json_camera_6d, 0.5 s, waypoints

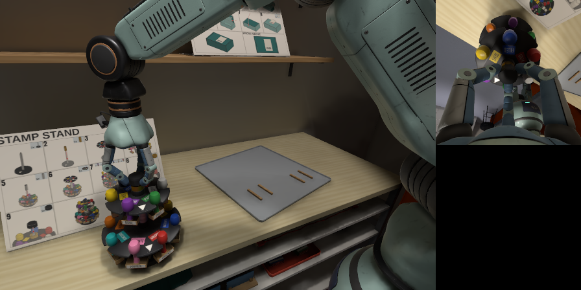R -185 73 496, -2 91 42, 87 -18 45, 29, tips 0 -22 146, 19 11 146, -19 11 146. Base. Camera 493, 3 -91 -41
{"arm": {"position": [-0.185, 0.073, 0.496], "rotation": [-0.486, -0.376, 0.789, 0.874, -0.185, 0.450], "gripper": 0.029, "thumb": [0.000, -0.022, 0.146], "index": [0.019, 0.011, 0.146], "middle": [-0.019, 0.011, 0.146]}, "base": [0.000, 0.000, 0.000]}

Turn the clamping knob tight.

{"arm": {"position": [-0.185, 0.072, 0.495], "rotation": [-0.490, -0.374, 0.787, 0.871, -0.188, 0.453], "gripper": 0.040, "thumb": [0.000, -0.029, 0.146], "index": [0.025, 0.014, 0.146], "middle": [-0.023, 0.014, 0.146]}, "base": [0.000, 0.000, 0.000]}
